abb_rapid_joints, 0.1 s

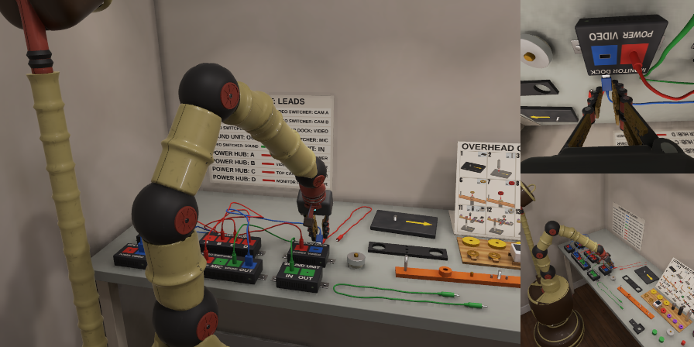R joints 15 -5 29 109 30 22 -48, 599 -99 876, 50 6 -86, -12 99 0, 19. Torso joints 21. Base. Camera -564 -446 1489, 86 40 -33, 41 -91 -4
MoveAbsJ [15.1,-5.2,28.6,108.7,30.2,21.9,-47.8], vmax, fine, tool0;
g_MoveTo 19.0;
Set_torso [21.0];
Set_base [0.0,0.0,0.0];

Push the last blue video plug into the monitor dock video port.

MoveAbsJ [15.5,-6.4,28.0,109.6,29.2,23.0,-47.1], vmax, fine, tool0;
g_MoveTo 12.8;
Set_base [0.0,-0.1,0.0];
